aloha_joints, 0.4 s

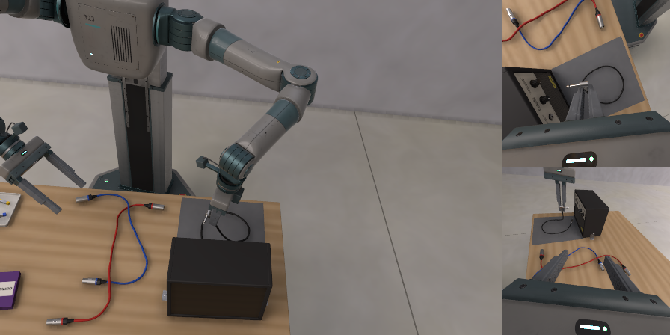R joints 117 13 -145 98 -116 -19 42, 654 88 220, 17 81 -56, 98 -20 0, 90. L joints 95 68 -101 94 -80 81 -71, 572 470 149, -4 -16 -99, -99 10 3, 10. Torso joints 772. Camera 1343 579 1159, -71 -3 -71, -17 98 13
[1.652, 1.183, -1.763, 1.634, -1.389, 1.420, -1.241, 0.08, 2.034, 0.226, -2.524, 1.717, -2.021, -0.333, 0.734, 0.70, 0.772]

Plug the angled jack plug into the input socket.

[1.581, 1.207, -1.667, 1.277, -1.031, 1.508, -1.615, 0.00, 2.034, 0.226, -2.525, 1.717, -2.021, -0.334, 0.735, 0.70, 0.772]
